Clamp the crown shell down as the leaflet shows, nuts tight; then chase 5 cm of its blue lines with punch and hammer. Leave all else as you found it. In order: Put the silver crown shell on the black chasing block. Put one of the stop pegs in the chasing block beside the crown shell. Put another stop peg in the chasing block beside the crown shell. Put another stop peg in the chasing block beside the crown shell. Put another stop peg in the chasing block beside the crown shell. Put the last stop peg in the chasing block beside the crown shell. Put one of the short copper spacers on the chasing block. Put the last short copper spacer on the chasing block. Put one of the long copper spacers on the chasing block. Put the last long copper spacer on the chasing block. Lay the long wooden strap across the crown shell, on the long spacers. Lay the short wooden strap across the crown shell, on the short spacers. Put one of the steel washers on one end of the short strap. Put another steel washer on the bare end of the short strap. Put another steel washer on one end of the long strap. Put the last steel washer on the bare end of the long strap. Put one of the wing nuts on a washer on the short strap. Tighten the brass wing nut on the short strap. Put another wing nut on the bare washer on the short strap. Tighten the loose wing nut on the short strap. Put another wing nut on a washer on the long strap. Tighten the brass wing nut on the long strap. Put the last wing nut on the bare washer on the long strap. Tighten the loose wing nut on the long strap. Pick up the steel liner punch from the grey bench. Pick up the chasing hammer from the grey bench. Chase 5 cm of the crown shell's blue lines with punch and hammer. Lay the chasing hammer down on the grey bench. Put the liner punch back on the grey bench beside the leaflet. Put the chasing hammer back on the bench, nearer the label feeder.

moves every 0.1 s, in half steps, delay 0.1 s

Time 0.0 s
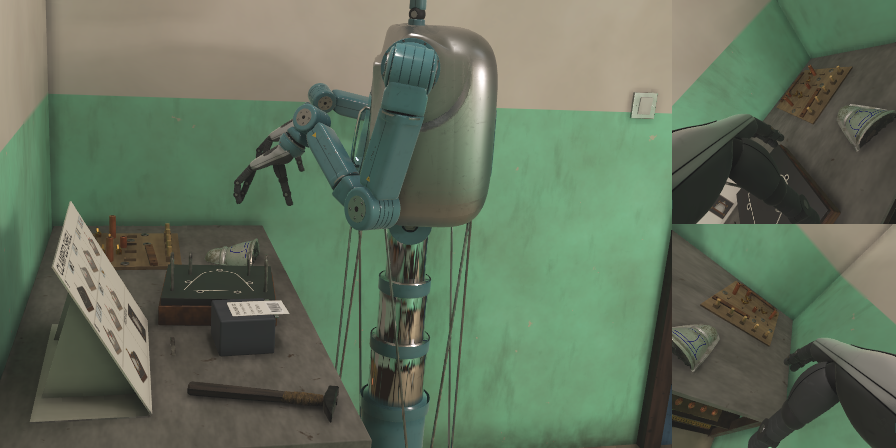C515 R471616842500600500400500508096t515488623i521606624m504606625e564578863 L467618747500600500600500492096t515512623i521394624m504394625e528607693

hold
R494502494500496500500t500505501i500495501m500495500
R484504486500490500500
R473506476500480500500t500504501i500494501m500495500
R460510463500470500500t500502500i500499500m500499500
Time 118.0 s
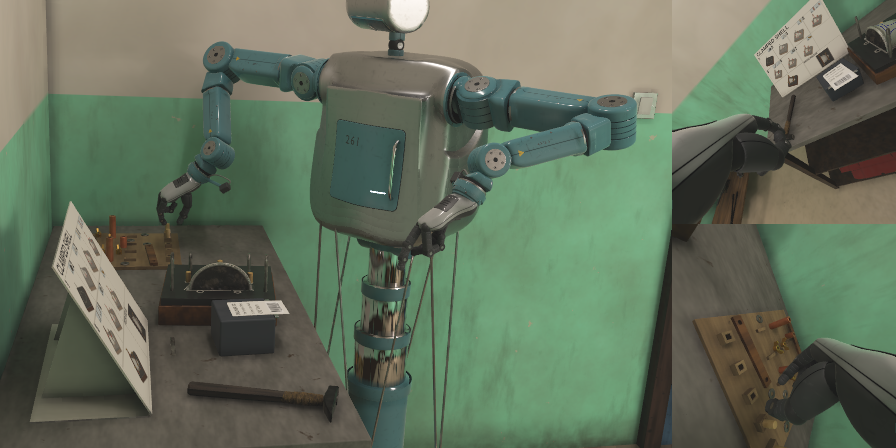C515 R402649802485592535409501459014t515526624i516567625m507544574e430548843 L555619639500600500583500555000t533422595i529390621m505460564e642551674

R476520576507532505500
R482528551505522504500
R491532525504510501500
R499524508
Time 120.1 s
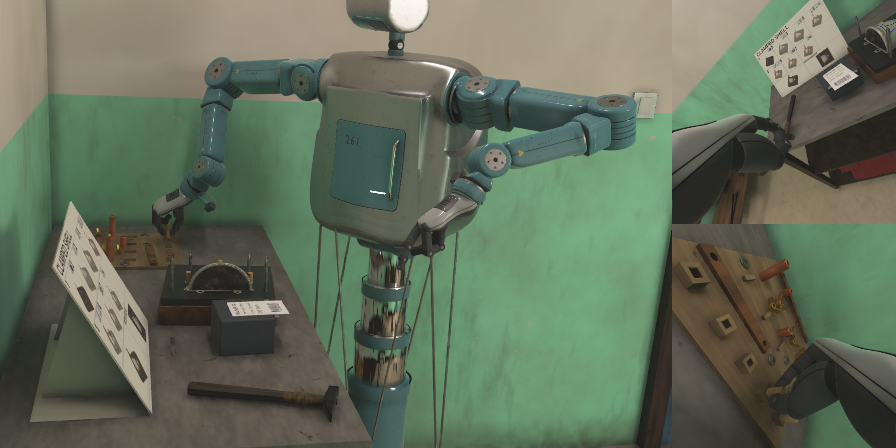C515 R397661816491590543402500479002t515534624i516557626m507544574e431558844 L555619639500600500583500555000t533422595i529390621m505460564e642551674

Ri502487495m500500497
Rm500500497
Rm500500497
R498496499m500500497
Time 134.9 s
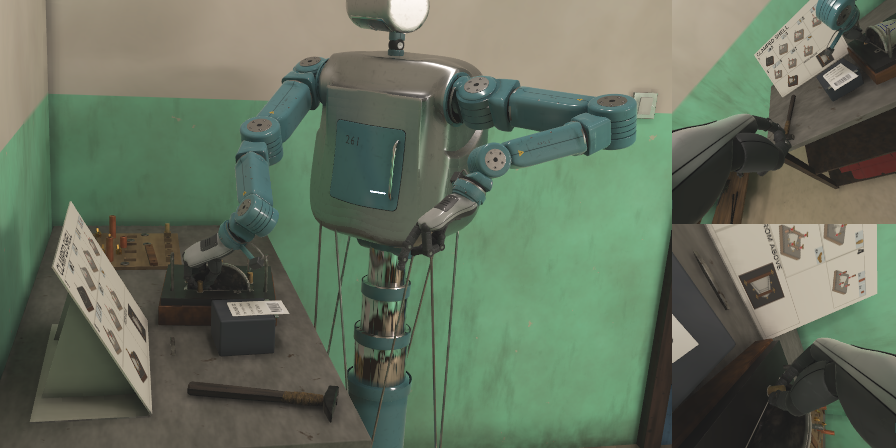C515 R439652687490587548401498484000t516537625i516558625m507545563e465582736 L555619639500600500583500555000t533422595i529390621m505460564e642551674

Rt500499500i500501500
Rt500498500i500501500
Rt500498500i500502500
Rt500497500i500502500
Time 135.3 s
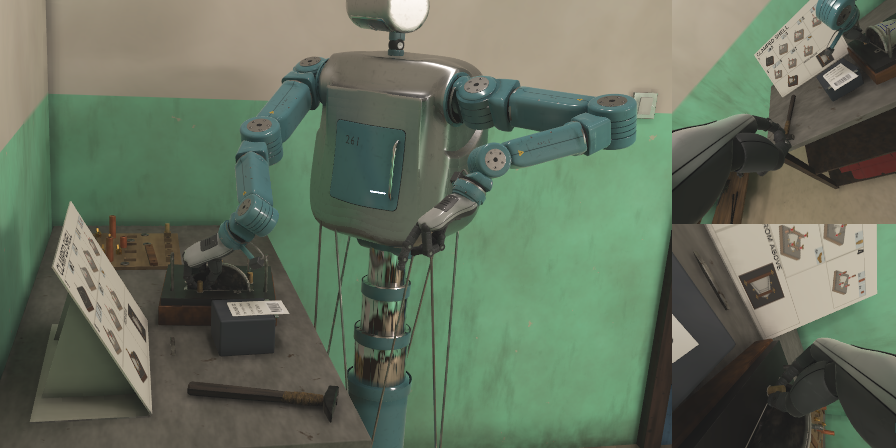C515 R439652687490587548401498484003t516535625i516560625m507545563e465582736 L555619639500600500583500555000t533422595i529390621m505460564e642551674

Rt499493500i499506500m500498503
Rt499492500i499504500m500499503
Rt499493499m499499507
Rm499501505
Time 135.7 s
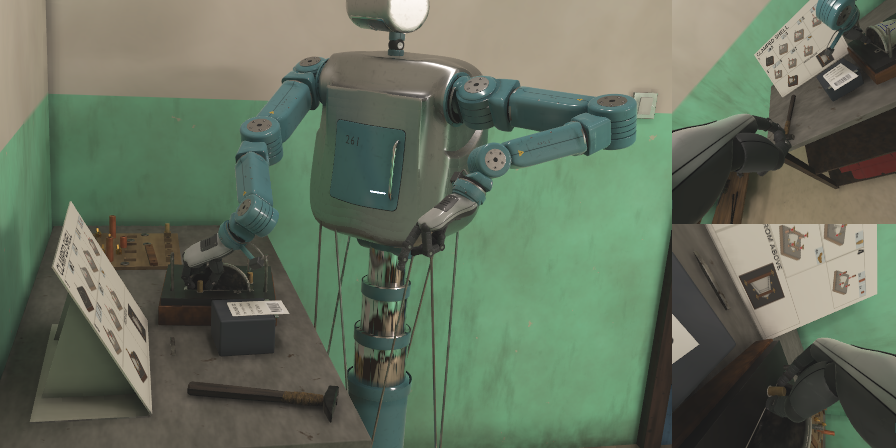C515 R439652687490587548401498484011t516529625i515565625m507544565e465582736 L555619639500600500583500555000t533422595i529390621m505460564e642551674

Rm500500503
Rt498499500m500500502
R500502500m500500502
R501502496t498500501m500500502
R501504496t498501501m500500502
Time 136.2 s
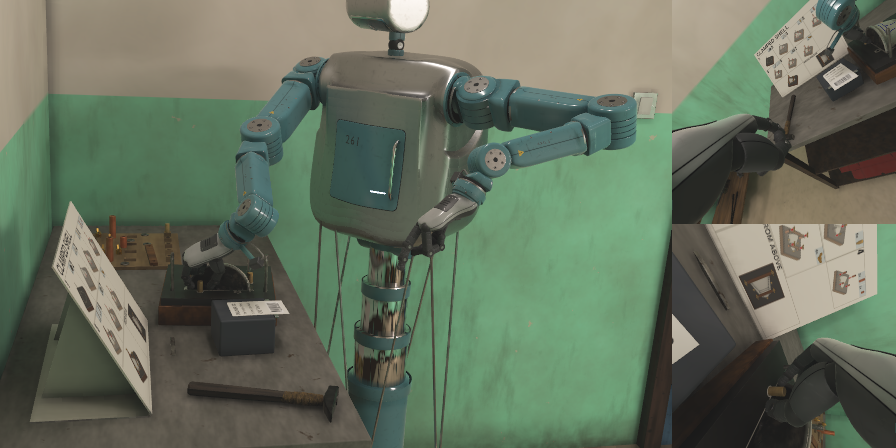C515 R439652687490587548401498484014t515526624i515565625m506544570e465582736 L555619639500600500583500555000t533422595i529390621m505460564e642551674

Rt500502500m500500502
Rt501503500m500500502
Rm500500502
hold
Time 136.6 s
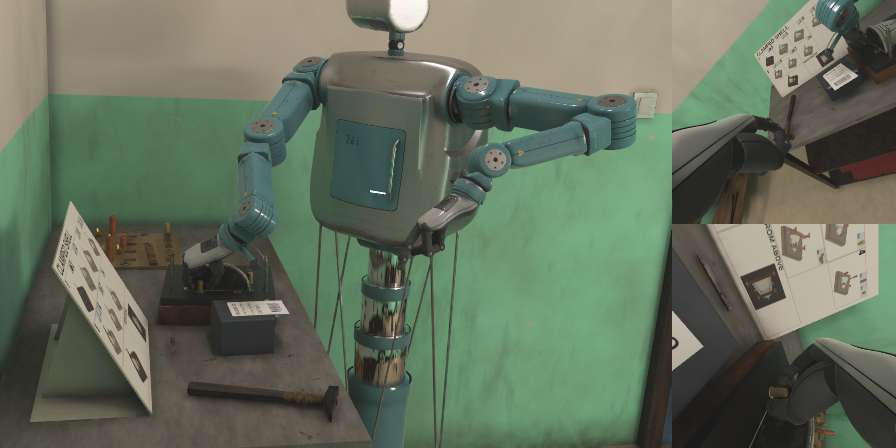C515 R439653687490587548401498484011t515528624i515565625m507544573e467582735 L555619639500600500583500555000t533422595i529390621m505460564e642551674

R500496500t500498500i500502500
R500480500
R498458499i500501500
R493430495500498500500
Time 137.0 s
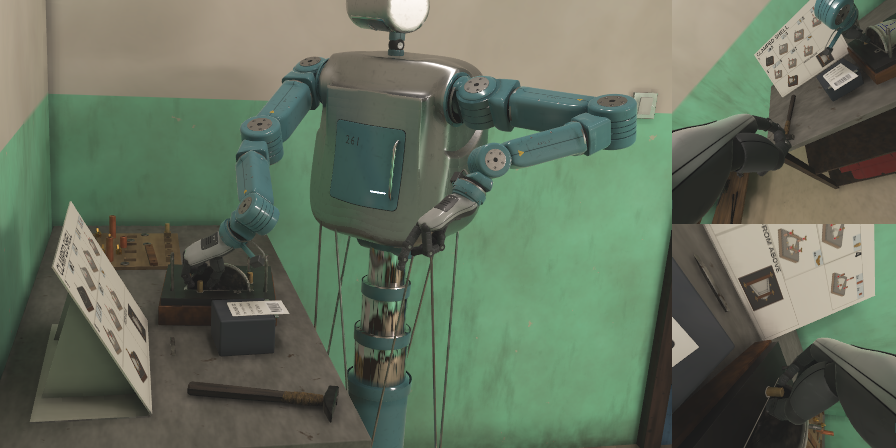C515 R439650687490587548401498484013t515527624i515567625m507544574e465581735 L555619639500600500583500555000t533422595i529390621m505460564e642551674

R487412489497496497500
R468408476492492493500
R449418465486488491500
R434440454481482487500
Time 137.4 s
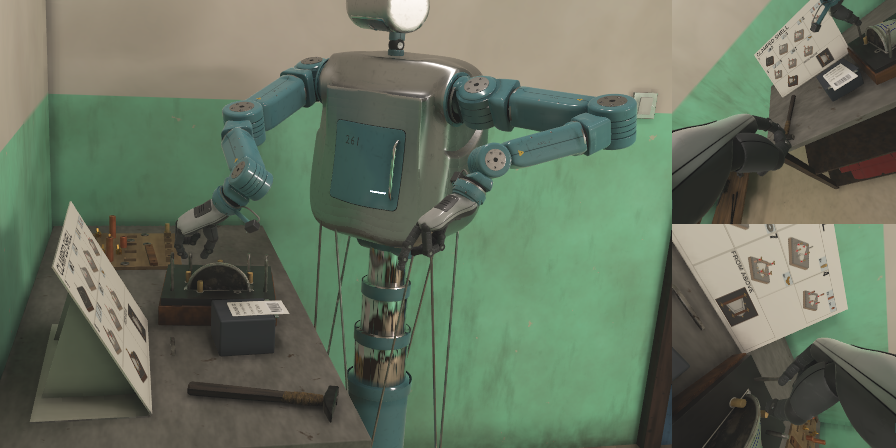C515 R434632683490589544402500479014t514526624i515567625m507544574e455573737 L555619639500600500583500555000t533422595i529390621m505460564e642551674

R423462448478478484500
R414478455476476483500e465474522
R413488476476478485500
R426502525481484489500
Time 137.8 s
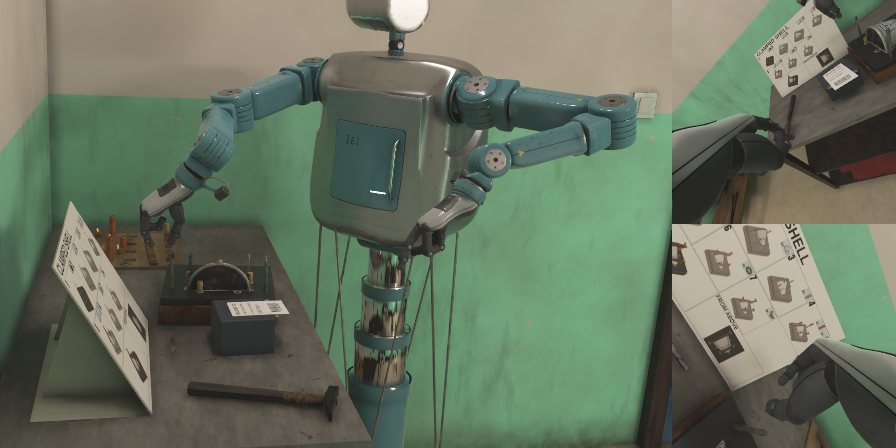C515 R420625673495595531406506465014t515526624i515567625m507544574e447566740 L555619639500600500583500555000t533422595i529390621m505460564e642551674

R443512571487492493500
R466516598496498499500
R484518607501502503500
R492520607506504502500e450502595
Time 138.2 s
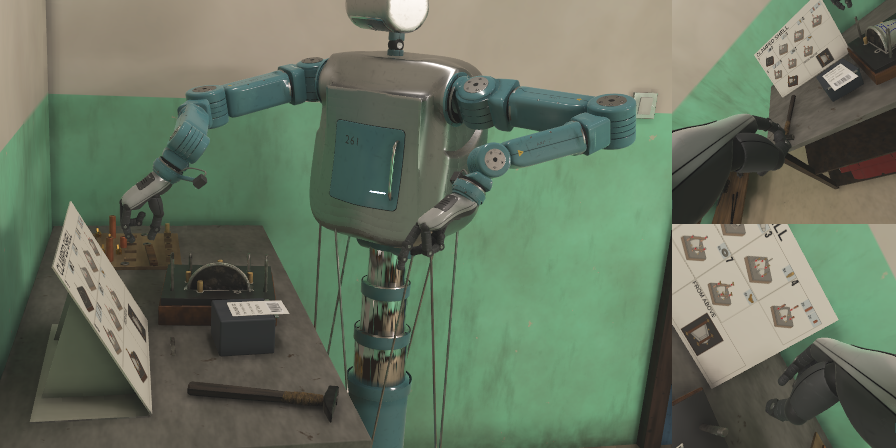C515 R407627687497598521409506458014t515526624i515567625m507544574e431567758 L555619639500600500583500555000t533422595i529390621m505460564e642551674

R492520607506506502500e459498587
R492518607506506502500
R492520607508504503500
R492520607508504503500
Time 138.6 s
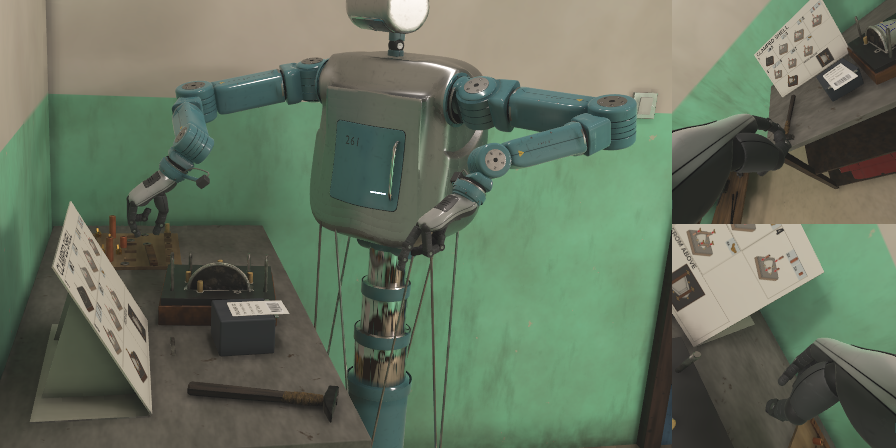C515 R406630710495597524408505461014t515526624i515567625m507544574e421567777 L555619639500600500583500555000t533422595i529390621m505460564e642551674

R490520607506506502500
R490518607506506502500
R490518607506504502500
R492518607506504502500e501486583
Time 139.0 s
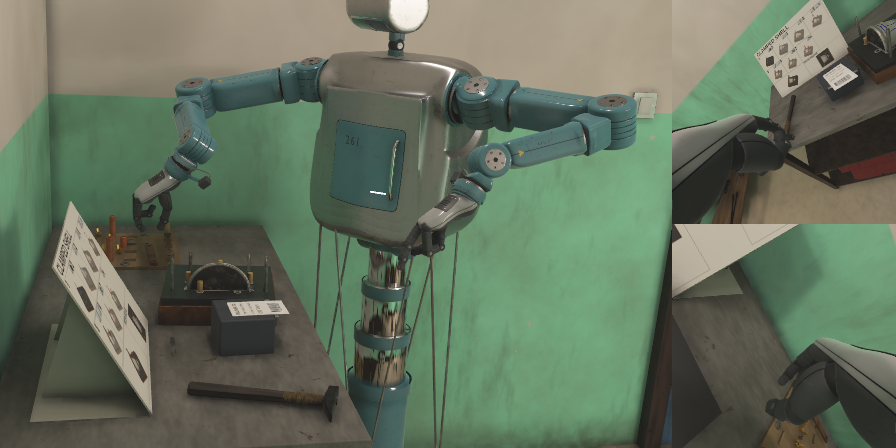C515 R403634733494596528407505465014t515526624i515567625m507544574e418567796 L555619639500600500583500555000t533422595i529390621m505460564e642551674

R492518607506506502500
R491518605506506502500
R490518607506504502500
R490518607505504504500
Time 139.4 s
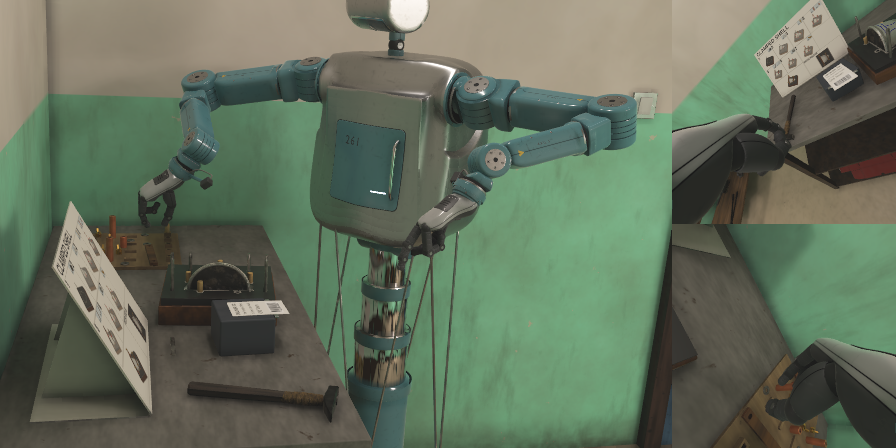C515 R401638756493595532405504468014t515526624i515567625m507544574e419565815 L555619639500600500583500555000t533422595i529390621m505460564e642551674

R490518607505504504500
R491518605506504502500
R491516605506504502500
R490516607505506504500
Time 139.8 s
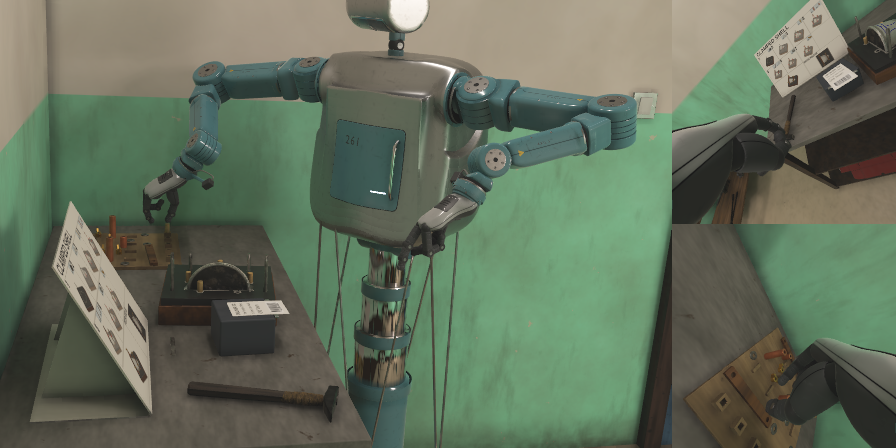C515 R399642779492593535404503471014t515526624i515567625m507544574e424561832 L555619639500600500583500555000t533422595i529390621m505460564e642551674

R492518607505506504500
R492518607506504502500
R490518607506504502500
R490518607503504503500
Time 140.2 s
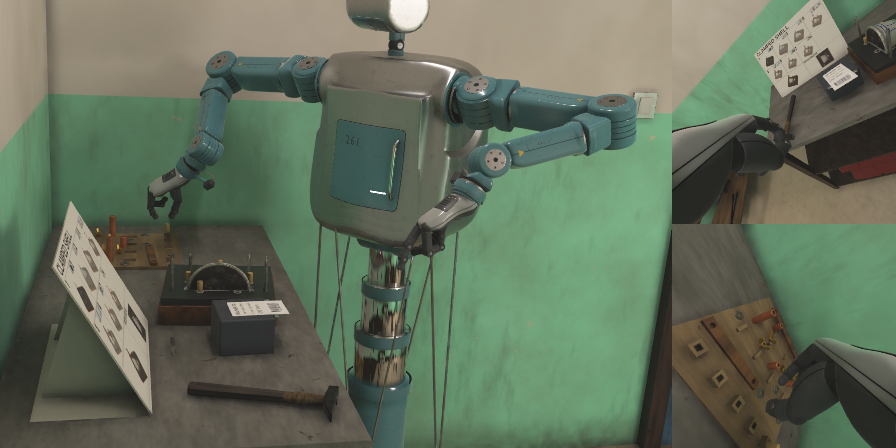C515 R397645799491592538403502474014t515526624i515567625m507544574e431555845 L555619639500600500583500555000t533422595i529390621m505460564e642551674

R491518605503504503500
R490520600505504504500
R492526588505504504500e520492522
R494534559e506508506
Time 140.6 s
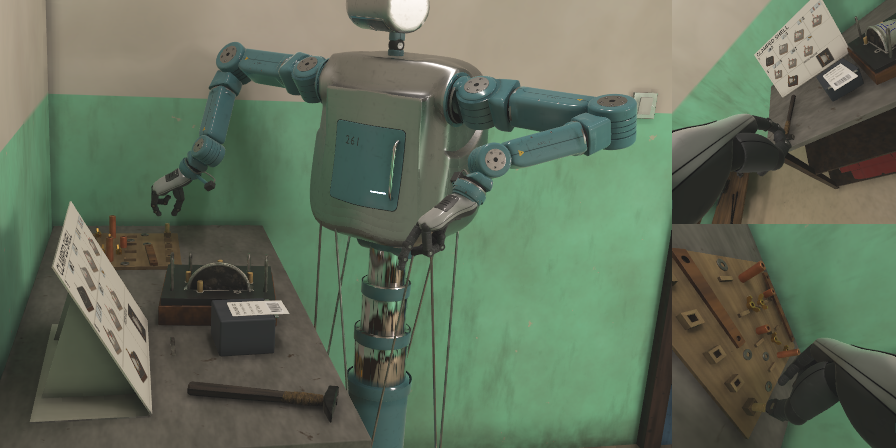C515 R395649824490590542403500477014t515526624i515567625m507544574e438548852 L555619639500600500583500555000t533422595i529390621m505460564e642551674

R496536528e491514490
R501524509
R500508500
hold
